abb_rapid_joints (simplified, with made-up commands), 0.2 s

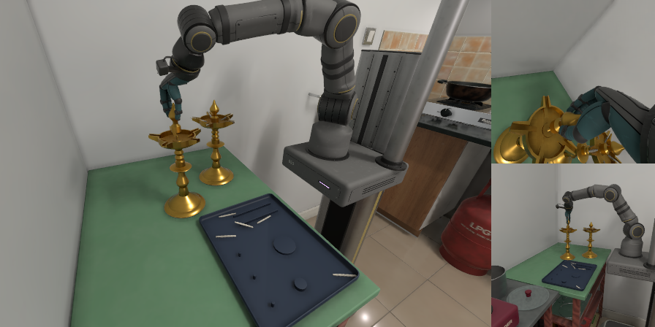R joints -28 29 -40 79 -19 64 74, 551 -100 297, 0 -1 -100, 29 -96 1, 23, tips 13 21 104, 18 56 105, 3 57 105. Torso joints 575. Base. Camera 664 483 467, -44 -76 -48, -88 48 4
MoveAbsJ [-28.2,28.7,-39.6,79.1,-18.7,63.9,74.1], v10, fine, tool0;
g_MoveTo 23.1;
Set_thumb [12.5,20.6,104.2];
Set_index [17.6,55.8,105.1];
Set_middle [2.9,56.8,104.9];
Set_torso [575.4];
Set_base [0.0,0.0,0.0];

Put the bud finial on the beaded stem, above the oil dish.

MoveAbsJ [-28.5,28.9,-39.6,79.9,-18.8,63.2,74.7], v30, fine, tool0;
g_MoveTo 8.1;
Set_thumb [13.8,36.1,100.3];
Set_index [17.0,45.2,102.1];
Set_middle [3.2,51.3,103.1];
Set_base [0.2,-0.1,0.0];
